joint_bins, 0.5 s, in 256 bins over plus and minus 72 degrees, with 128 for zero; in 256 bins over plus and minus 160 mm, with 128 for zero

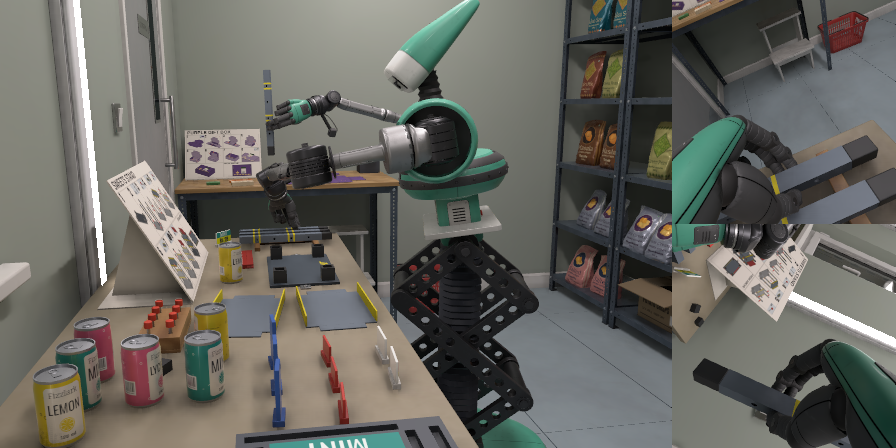R joints 64 91 -39 116 122 -31 -103, 556 -294 1159, 95 1 -31, -1 100 0, 15, tips 15 32 124, 23 61 125, 7 61 125, -10 43 56, -22 42 51. L joints 88 12 -95 77 109 -48 -15, 458 -150 849, -30 -9 -95, -27 96 -1, 18, tips 15 -29 124, 24 -62 126, 6 -63 126, -10 -40 66, -22 -39 60. Torso joints 221. Base. Camera 105 1602 1229, 13 -97 -20, -99 -13 -2

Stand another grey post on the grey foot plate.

128 128 128 128 128 128 128 0 128 128 128 128 128 128 128 128 128 128 128 128 128 128 128 130 129 129 129 128 127 130 1 130 111 122 127 134 125 128 135 124 128 128 124 129 128 124 128 128 128 128
